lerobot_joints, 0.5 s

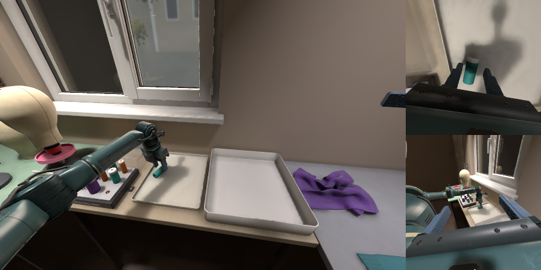R joints 14 52 67 138 -50 83 -4, 235 -274 430, 58 81 -7, 81 -57 17, 110. L joints 71 19 -65 59 -115 88 2, 618 139 45, 12 -8 -99, -54 -84 1, 47. Torso joints 319. Base. Camera 119 -9 493, 86 -9 -50, -10 -99 0
{"right_j1.pos": 14.4, "right_j2.pos": 52.3, "right_j3.pos": 66.6, "right_j4.pos": 137.6, "right_j5.pos": -50.3, "right_j6.pos": 83.5, "right_j7.pos": -3.9, "right_grip.pos": 100, "left_j1.pos": 71.4, "left_j2.pos": 18.6, "left_j3.pos": -64.7, "left_j4.pos": 58.5, "left_j5.pos": -115.0, "left_j6.pos": 87.9, "left_j7.pos": 2.1, "left_grip.pos": 43, "t1.pos": 319.3, "forward.pos": 0.0, "left.pos": 0.0, "turn_left.pos": 0.0}

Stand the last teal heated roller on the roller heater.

{"right_j1.pos": 14.4, "right_j2.pos": 52.3, "right_j3.pos": 66.6, "right_j4.pos": 137.6, "right_j5.pos": -50.3, "right_j6.pos": 83.5, "right_j7.pos": -3.9, "right_grip.pos": 100, "left_j1.pos": 70.4, "left_j2.pos": 16.2, "left_j3.pos": -65.9, "left_j4.pos": 53.1, "left_j5.pos": -116.1, "left_j6.pos": 84.6, "left_j7.pos": 0.3, "left_grip.pos": 43, "t1.pos": 319.4, "forward.pos": 0.1, "left.pos": 0.0, "turn_left.pos": 0.0}
